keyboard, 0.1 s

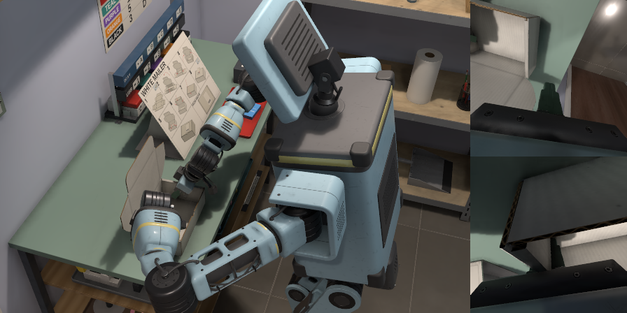R -188 1426 1355, -48 86 15, -28 1 -96, 9. L -256 1300 1061, -29 92 24, -30 15 -94, 0. Base. Camera 1447, 0 68 73, 100 -1 0

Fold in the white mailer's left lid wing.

R> x1 L> a18 r4 s1 i1 e1 l4
